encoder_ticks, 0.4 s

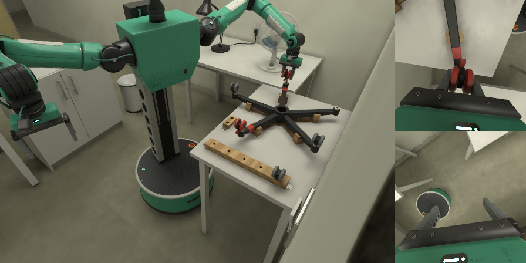R joints 14 108 -6 107 110 -93 14, 422 -556 345, 0 0 -100, 0 -100 0, 110. L joints 51 111 -75 109 -83 65 107, 317 653 123, 0 -2 -100, -95 -31 0, 41. Torso joints 622. Base. Camera 1083 -469 820, -64 40 -66, 56 83 -4
2212,3282,1977,3268,3297,991,2212,110,2634,3306,1195,3289,1099,2792,3265,41,622,0,0,2048

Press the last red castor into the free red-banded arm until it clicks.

2213,3282,1977,3268,3297,991,2212,110,2629,3302,1188,3288,1095,2780,3267,29,622,0,0,2048
